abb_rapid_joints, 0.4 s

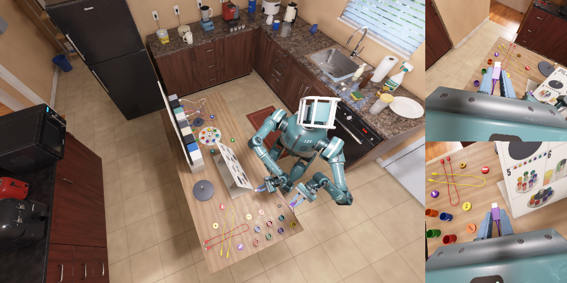R joints 101 0 -109 85 66 -96 123, 530 -18 158, 53 -43 -73, -62 -78 0, 17. L joints 68 40 -34 117 48 -94 38, 546 195 362, 81 -16 -56, -19 -98 0, 17. Torso joints 389. Base. Camera 1005 79 1508, -36 -40 -84, -66 75 -8
T_ROB_R: MoveAbsJ [100.9,0.0,-109.1,85.1,66.4,-95.8,123.4], vmax, fine, tool0;
T_ROB_R: g_MoveTo 17.0;
T_ROB_L: MoveAbsJ [67.9,40.2,-33.5,116.8,47.8,-94.4,37.6], vmax, fine, tool0;
T_ROB_L: g_MoveTo 17.0;
Set_torso [389.5];
Set_base [0.0,0.0,0.0];

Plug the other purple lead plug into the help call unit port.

T_ROB_R: MoveAbsJ [110.6,11.4,-107.2,105.5,64.9,-97.7,120.7], vmax, fine, tool0;
T_ROB_R: g_MoveTo 0.0;
T_ROB_L: MoveAbsJ [69.1,41.2,-32.7,120.7,44.3,-97.0,42.1], vmax, fine, tool0;
T_ROB_L: g_MoveTo 0.0;
